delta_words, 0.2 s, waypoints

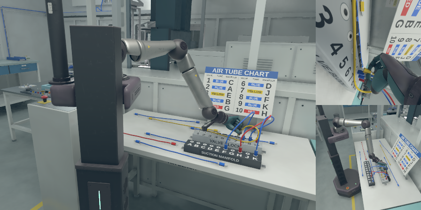R 464 479 1094, 76 55 -35, 42 0 91, 0, tips 16 35 105, 19 56 107, 6 45 62, -10 43 56, -22 42 51. Base. Camera 554, 1 29 96, 100 -2 0

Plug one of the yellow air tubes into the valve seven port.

R right 2 down 10 tipleft 1 close 1t504520487i505478483m500500500r500499499l501499500 B499500500
